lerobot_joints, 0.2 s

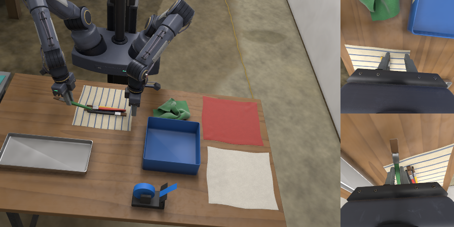R joints 9 36 20 93 -26 53 -52, 513 -152 80, 5 20 -98, -96 27 0, 13. L joints 0 42 18 85 -35 65 -58, 528 133 86, 0 0 -100, 100 0 0, 41. Torso joints 415. Base. Camera 1624 181 1248, -68 7 -73, -3 99 12
{"right_j1.pos": 9.3, "right_j2.pos": 36.4, "right_j3.pos": 20.2, "right_j4.pos": 92.8, "right_j5.pos": -26.1, "right_j6.pos": 53.3, "right_j7.pos": -51.7, "right_grip.pos": 12, "left_j1.pos": -0.3, "left_j2.pos": 42.1, "left_j3.pos": 18.2, "left_j4.pos": 84.5, "left_j5.pos": -35.2, "left_j6.pos": 64.9, "left_j7.pos": -57.5, "left_grip.pos": 37, "t1.pos": 415.1, "forward.pos": 0.0, "left.pos": 0.0, "turn_left.pos": 0.0}

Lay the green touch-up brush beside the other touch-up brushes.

{"right_j1.pos": 3.7, "right_j2.pos": 39.2, "right_j3.pos": 21.0, "right_j4.pos": 92.9, "right_j5.pos": -27.4, "right_j6.pos": 53.0, "right_j7.pos": -49.3, "right_grip.pos": 8, "left_j1.pos": -0.3, "left_j2.pos": 42.1, "left_j3.pos": 18.2, "left_j4.pos": 84.6, "left_j5.pos": -35.2, "left_j6.pos": 64.9, "left_j7.pos": -57.5, "left_grip.pos": 37, "t1.pos": 415.1, "forward.pos": 0.0, "left.pos": 0.1, "turn_left.pos": 0.0}
